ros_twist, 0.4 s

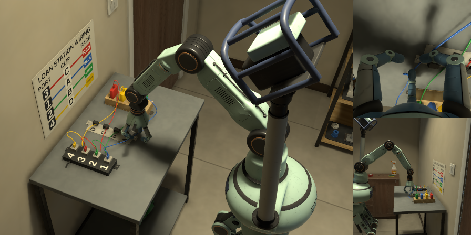R 492 -63 23, -1 0 -100, 94 -34 -1, 36, tips 0 -26 133, 22 13 133, -22 13 133. Base. Camera -50 1118 1435, 22 -68 -70, -93 -36 5

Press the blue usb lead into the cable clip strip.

twist: {linear: {x: 0.030, y: -0.008, z: -0.030}, angular: {x: 0.00, y: 0.01, z: 0.41}}
gripper: {position: 0.036}
thumb: {thumb_x: 0.000, thumb_y: 0.000, thumb_z: 0.000}
index: {index_x: 0.000, index_y: 0.000, index_z: 0.000}
middle: {middle_x: 0.000, middle_y: 0.000, middle_z: 0.000}
cmd_vel: {linear: {x: 0.000, y: 0.000}, angular: {z: 0.000}}
